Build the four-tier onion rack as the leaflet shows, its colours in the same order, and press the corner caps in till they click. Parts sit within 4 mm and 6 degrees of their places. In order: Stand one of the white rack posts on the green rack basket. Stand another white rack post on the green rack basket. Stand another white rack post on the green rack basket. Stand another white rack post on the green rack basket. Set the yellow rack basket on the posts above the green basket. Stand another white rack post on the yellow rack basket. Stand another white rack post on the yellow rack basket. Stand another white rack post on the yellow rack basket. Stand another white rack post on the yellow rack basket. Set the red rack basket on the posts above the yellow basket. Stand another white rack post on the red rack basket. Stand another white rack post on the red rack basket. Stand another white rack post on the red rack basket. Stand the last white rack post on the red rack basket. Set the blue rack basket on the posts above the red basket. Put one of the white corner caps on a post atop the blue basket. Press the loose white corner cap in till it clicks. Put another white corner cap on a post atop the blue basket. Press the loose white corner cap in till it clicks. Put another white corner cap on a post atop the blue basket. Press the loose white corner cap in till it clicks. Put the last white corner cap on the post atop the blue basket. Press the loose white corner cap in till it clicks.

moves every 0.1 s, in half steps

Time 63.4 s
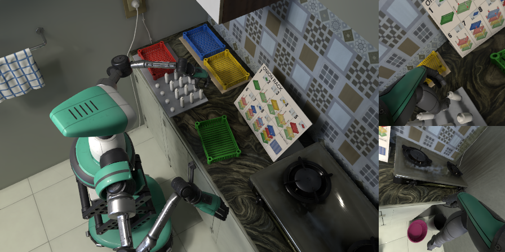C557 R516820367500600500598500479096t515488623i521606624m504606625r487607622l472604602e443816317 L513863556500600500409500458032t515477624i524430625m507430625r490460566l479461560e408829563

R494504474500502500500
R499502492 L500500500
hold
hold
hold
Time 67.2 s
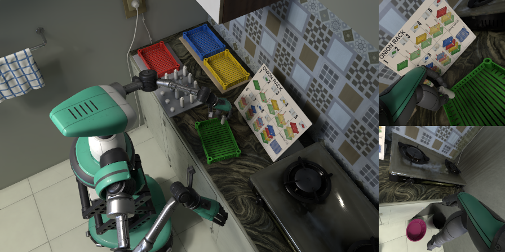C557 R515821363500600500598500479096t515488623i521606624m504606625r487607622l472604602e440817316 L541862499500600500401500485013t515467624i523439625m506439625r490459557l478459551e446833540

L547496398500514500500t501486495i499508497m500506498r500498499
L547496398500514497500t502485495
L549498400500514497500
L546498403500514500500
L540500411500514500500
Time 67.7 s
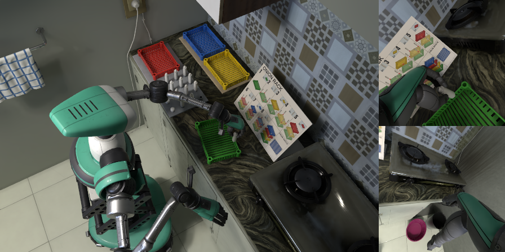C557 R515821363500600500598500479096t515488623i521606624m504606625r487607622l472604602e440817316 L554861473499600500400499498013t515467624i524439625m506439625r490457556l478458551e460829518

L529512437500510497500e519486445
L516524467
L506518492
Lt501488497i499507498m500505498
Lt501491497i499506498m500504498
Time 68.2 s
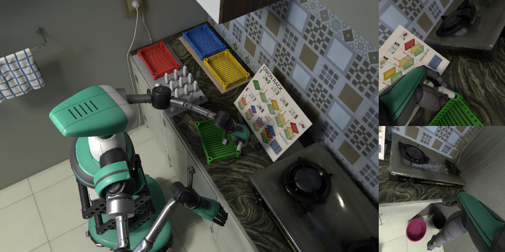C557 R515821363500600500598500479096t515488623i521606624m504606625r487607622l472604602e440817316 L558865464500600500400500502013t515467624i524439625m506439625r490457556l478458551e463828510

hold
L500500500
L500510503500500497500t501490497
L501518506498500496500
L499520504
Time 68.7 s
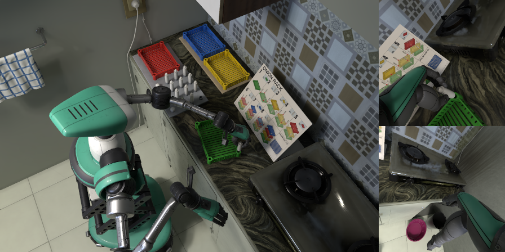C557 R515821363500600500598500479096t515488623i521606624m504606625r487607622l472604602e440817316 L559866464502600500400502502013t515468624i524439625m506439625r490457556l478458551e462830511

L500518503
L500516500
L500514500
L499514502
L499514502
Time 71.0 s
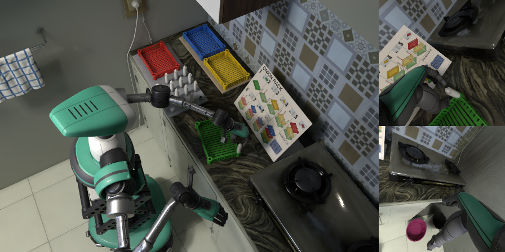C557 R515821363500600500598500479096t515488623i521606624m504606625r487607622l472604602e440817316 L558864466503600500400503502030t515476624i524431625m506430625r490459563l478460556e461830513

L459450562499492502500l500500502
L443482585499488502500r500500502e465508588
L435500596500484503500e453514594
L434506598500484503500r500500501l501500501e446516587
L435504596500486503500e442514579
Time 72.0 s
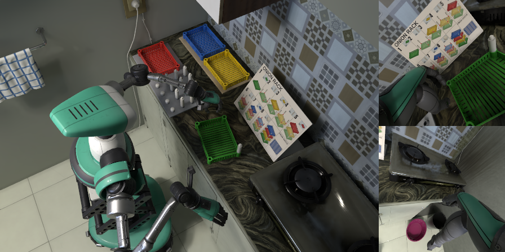C557 R515821363500600500598500479096t515488623i521606624m504606625r487607622l472604602e440818316 L524858513502600500403502476031t515476624i524430625m506430625r490460566l479461560e433834551

L435504596500486503500
L435504596500486503500e416484546
L436504594500484503500e412478541
L437504593499484502500e411476536
L438504588499486502500
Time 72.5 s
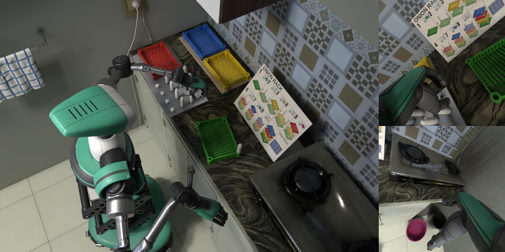C557 R515821363500600500598500479096t515488623i521606624m504606625r487607622l472604602e440817316 L509859535501600500407501464031t515476624i524430625m506430625r490460566l479461560e410830563

L444504583500488503500
L459512562502492501500
L477520536500494500500
L490516515
L498506503
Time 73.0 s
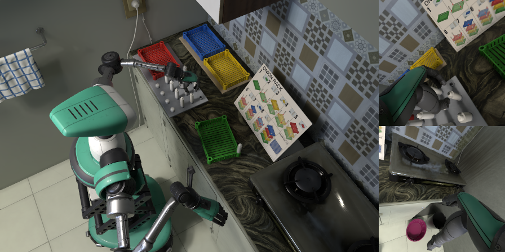C557 R515821363500600500598500479096t515488623i521606624m504606625r487607622l472604602e440818316 L499863549500600500409500457031t515476624i524430625m506430625r490460566l479461560e396826566

hold
hold
L500516500
L500532500t500498500i500502500m500502500
L501546498t500496500i499502500l500500499
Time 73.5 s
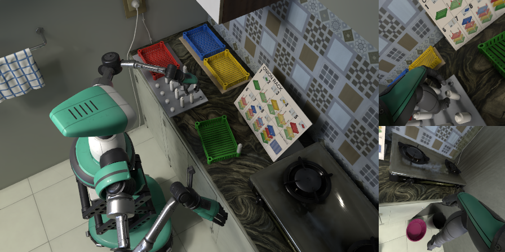C557 R515821363500600500598500479096t515488623i521606624m504606625r487607622l472604602e440817316 L499866549500600500409500458031t515476624i524430625m506430625r490460566l479461560e396827565

L501550498t500499500i500502500l501500500
L500546500t500494500i500505500m500506500
L498534499t500496500i500505500m500510500
L498518499i500505500m500505500
Lt500497500i500505500m500505500
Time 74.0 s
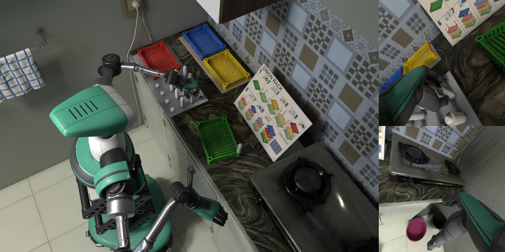C557 R515821363500600500598500479096t515488623i521606624m504606625r487607622l472604602e440818316 L499876549500600500409500458018t515470624i524437625m506438625r490460566l479461560e395829565

Lt500499500i500501500m500501500
Lt500494499i499502499m500503499r500500498l500499498
Lt500493498m500503498r500500497l500500497
L500496500t500492498i499504499m500505498
L500478500t500491498m500506498r500500497l501500497
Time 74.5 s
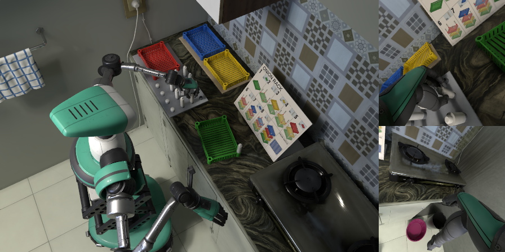C557 R515821363500600500598500479096t515488623i521606624m504606625r487607622l472604602e440818316 L499876549500600500409500458015t515469624i523439625m506439625r490460563l479461557e395829565

L500458497t500490497i500505499r500500497
L505440479500504500500t501489497m500507498l501499498
L509436455500506500500i499505499r500500497l500500498
L517454427500510500500l500500498e546504493
L519480406502516501500t500489497i499505498r500499497l500500498
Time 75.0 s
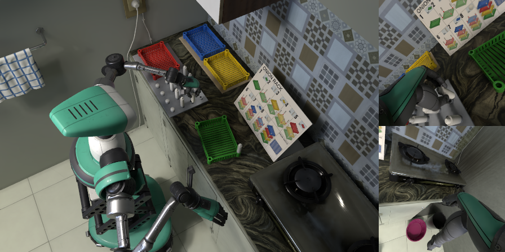C557 R515821363500600500598500479096t515488623i521606624m504606625r487607622l472604602e440817316 L502863537500600500407500463014t516468624i523439625m506440626r490460559l479460553e401828565

L522494396502518501500
L523498394499518502500r500499498l500499498
L525498395497518500500r499499498
L522498396500518500500
L522498396500518500500r499499499l500499499e570514466
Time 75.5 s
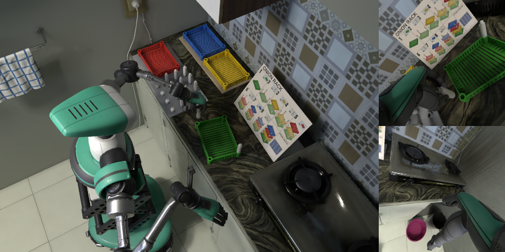C557 R515821363500600500598500479096t515488623i521606624m504606625r487607622l472604602e440817316 L508862513500600500403500477014t515468624i524440625m506440626r490459556l479459551e419835559

L522498396500518500500e571510462
L522498396500518500500e570510456
L523496394498518499500e567508449
L522496396498516499500
L522496396498518499500
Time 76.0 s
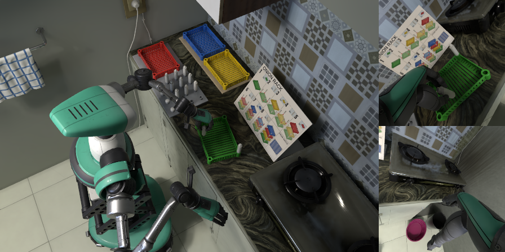C557 R515821363500600500598500479096t515488623i521606624m504606625r487607622l472604602e440817316 L515862482500600500400500494014t515468624i524440625m506440626r490458556l478459551e437837547

L522498396500518500500m500507497r500499500
L524498397500518500500t501488497
L521498400500516497500t501486495i499506498m499508496
L519502411498516499500t501484495m499509496e540494443
L512514438t501483495i499507498
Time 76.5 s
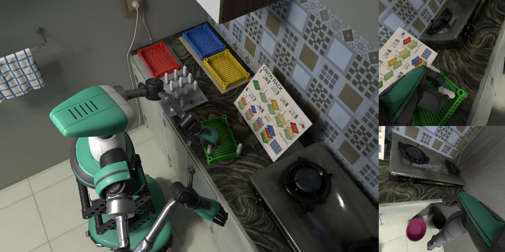C557 R515821363500600500598500479096t515488623i521606624m504606625r487607622l472604602e440817316 L521862457499600500400499510013t516468624i524440625m506440625r490457556l478459551e452837530

L507522469500504500500t501484495m500509496
L502518490t500487496i499506499m500508497
Lt500489497i499504499m500507497
L499500502498500499500
Li499505498
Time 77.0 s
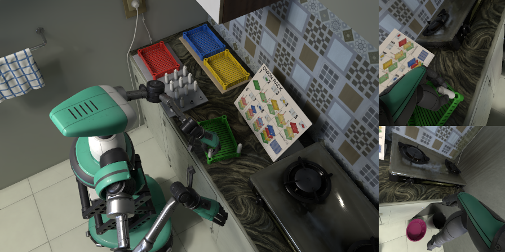C557 R515821363500600500598500479096t515488623i521606624m504606625r487607622l472604602e440817316 L522865454500600500401500511014t515468624i524440625m506440625r490457556l478459551e453838527

L500502500
L500510500500500497500
L498520499496500495500
L497522500
L499518502
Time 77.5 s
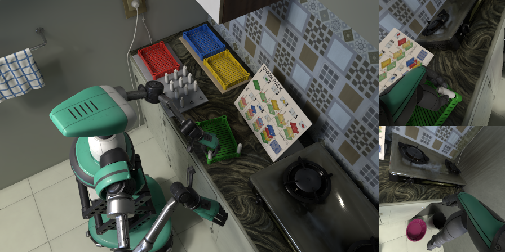C557 R515821363500600500598500479096t515488623i521606624m504606625r487607622l472604602e440817316 L522868454502600498401502511013t515468624i524440625m506440625r490457556l478459551e451840528

L500514500
L500514500
L500514500
L500514500
hold
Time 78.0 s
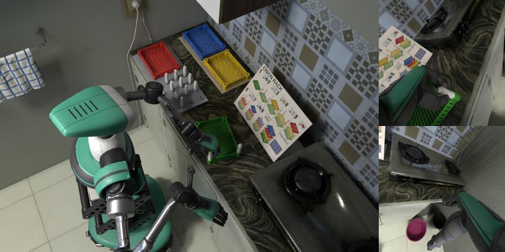C557 R515821363500600500598500479096t515488623i521606624m504606625r487607622l472604602e440817316 L522872454502600498401502511013t515468624i524440625m506440625r490457556l478459551e451842528

L499502502501500498500
Lt500487496
Lt501485495i499506498m499508496
Lt500488496i499505498m500507497
Lt500496499i500502499m500502499
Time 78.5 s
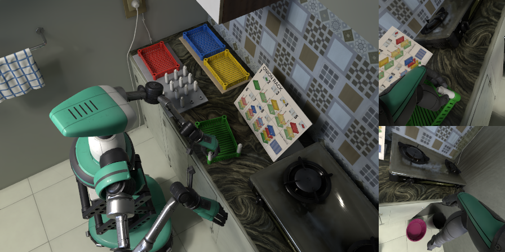C557 R515821363500600500598500479096t515488623i521606624m504606625r487607622l472604602e440817316 L522872454503600499401503511013t516468624i524440625m506440625r490457556l478459551e450842528

L500502500t500501500i500499500m500499500
Lt500502500m500499500
Lt500502500i500498500m500498500
Lt500503500i500498500m500498500
Li500497500m500497500
Lm500497500r500501502l500501501
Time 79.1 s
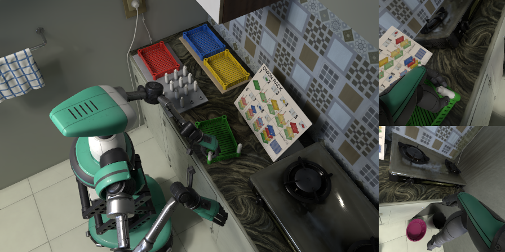C557 R515821363500600500598500479096t515488623i521606624m504606625r487607622l472604602e440817316 L522873454503600499401503511021t515472624i524436625m506436625r490457556l478459551e450842528

L500496500t500502500i500497500m500496500l500501503
L500478500t500504500i500494500m500494500r500502506l501502507
L499456502r500501504
L495434511l500500503
L489426526499498502500r500500502l500500502e503466520
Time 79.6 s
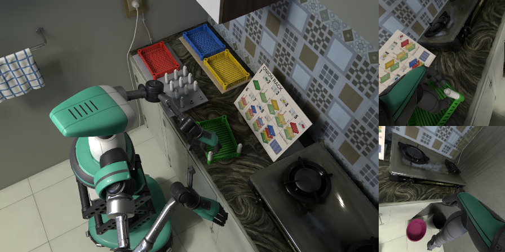C557 R515821363500600500598500479096t515488623i521606624m504606625r487607622l472604602e440817316 L521863456503600499401503510031t515476624i524430625m506430625r490459562l478461557e452839529

L477448557499494502500r500500502l500500502e483476545
L466478586502490501500e460490564
L461496600502488501500r500500502
L462500603502488501500r500500502
L461504600500490503500
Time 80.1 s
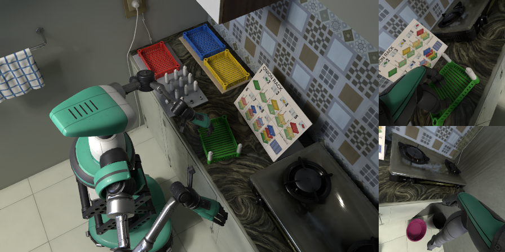C557 R515821363500600500598500479096t515488623i521606624m504606625r487607622l472604602e440817316 L512858479502600499400502501032t515476624i524430625m506430625r490459565l478461559e441836544

L461504600500490503500
L461504600500488503500
L461502600502488501500
L461502600502490501500e413478551
L460504599500490503500e409472546
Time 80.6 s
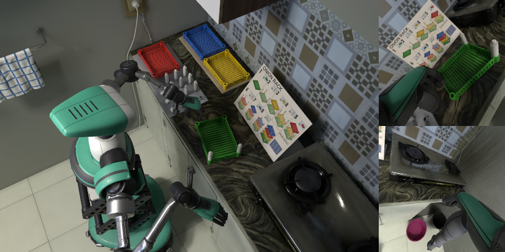C557 R515821363500600500598500479096t515488623i521606624m504606625r487607622l472604602e440817316 L501859505502600500400501491032t515476624i524430625m506430625r490459565l478461559e419834559

L461502597499488502500e408468538
L463502598502488501500
L461502600502488501500
L461502600500488503500
L463502594499490502500
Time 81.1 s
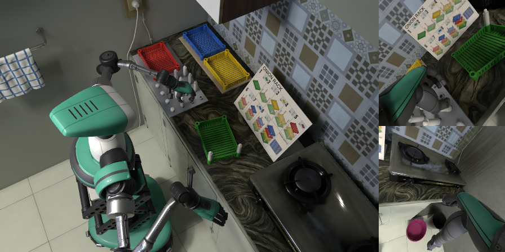C557 R515821363500600500598500479096t515488623i521606624m504606625r487607622l472604602e440817316 L490859531500600500402500481032t515476624i524430625m506430625r490459565l478461559e394825566

L467504585500490500500
L476514562
L487522535502496501500
L495516514
hold
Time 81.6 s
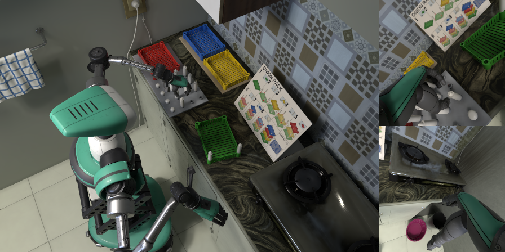C557 R515821363500600500598500479096t515488623i521606624m504606625r487607622l472604602e440817316 L486863542500600500403500476032t515476624i524430625m506430625r490459565l478461559e382818566

hold
hold
L500514500
L500532500t500498500i500502500m500502500
L500546500t500497499i500501500
L500552500t500492499i499503500m500504499r500500498l501500499
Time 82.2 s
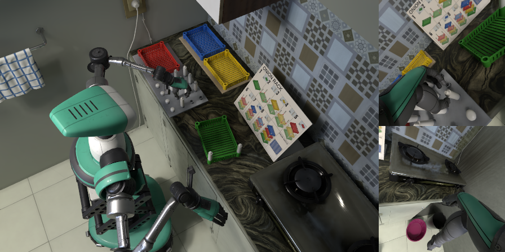C557 R515821363500600500598500479096t515488623i521606624m504606625r487607622l472604602e440817316 L486869542500600501403500477029t515475624i524431625m506431625r490459565l478461559e382819566

L500546500t500497500i500503500m500504500r500501501l501500500
L500534500t500493501i500508500m500505500
L500518500t500499501i500509500l500500501
Lt500497500i500504500m500505500
Lt500501500i500501500m500505500
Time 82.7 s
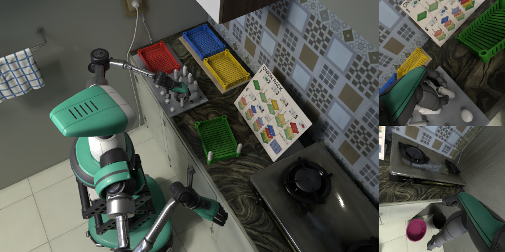C557 R515821363500600500598500479096t515488623i521606624m504606625r487607622l472604602e440817316 L486876542500600500403500477017t515470625i524439625m506437625r490460566l479461559e382820566

Lt500495499m500501500r500499499
Lt500491498i499503499m500501499r500500497l500500497
L500496500l501500497
L500478500t501491498i499505499m500504498r500500497
L503458500t501491498m500506498r500500497l501499498
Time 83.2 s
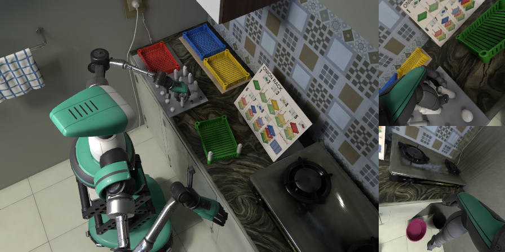C557 R515821363500600500598500479096t515488623i521606624m504606625r487607622l472604602e440817316 L486874542500600501403500477014t515467624i523438625m506437625r490460563l479461557e382820566

L519440491t501489497i499506498m500507497r500500497l501500498
L541436480r500500497l500500498
L570454471t501488496i499506498r500500497l500500498e587540498
L590478463499502502500l500500498
L599492457t501487496i499506498r500499497l500499498
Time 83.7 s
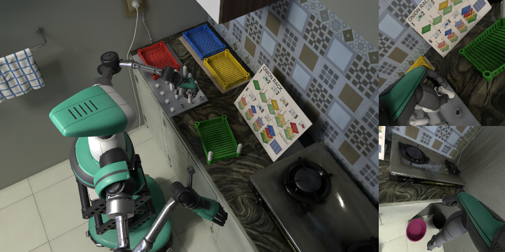C557 R515821363500600500598500479096t515488623i521606624m504606625r487607622l472604602e440817316 L499862537500600500403500477013t515467624i523439625m506438625r490460559l479460554e398827565

L597498456i499507498m499507498l500499498
L597498456t501485495i499508498m499508497
L599496457t502483495i499509498r500499499l500499499
L599498457501502498500l500499499
L598498459r500499499
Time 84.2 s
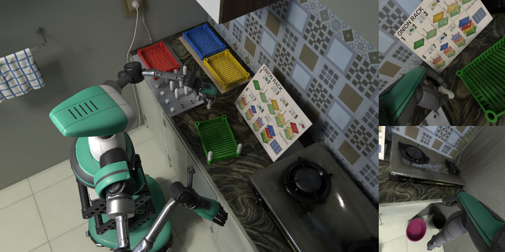C557 R515821363500600500598500479096t515488623i521606624m504606625r487607622l472604602e440817316 L525862526499600500402499478012t515467624i524440626m506438625r490459557l478459551e427834555

L594498461r499499499
L584500464
L557514474
L530524489
L510520500500500497500
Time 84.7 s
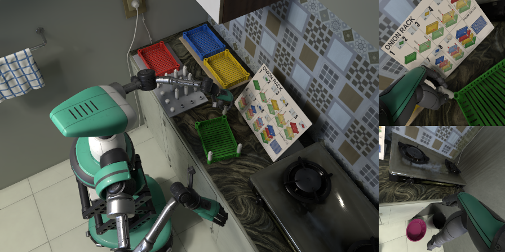C557 R515821363500600500598500479096t515488623i521606624m504606625r487607622l472604602e440817316 L543864518499600500402499478012t515467624i524440626m506438625r490458556l478458551e443834543

L503508502
hold
hold
L499510502496500495500e488502511
L497520505493500493500
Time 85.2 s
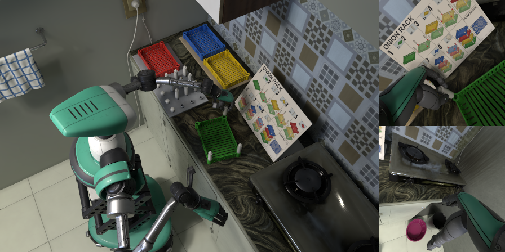C557 R515821363500600500598500479096t515488623i521606624m504606625r487607622l472604602e440817316 L544866518501600499402501479012t515467624i524440626m506438625r490458556l478458551e442835544

L495524504493500495500
L498518503497500498500
L500514500
L500516500
L500516500
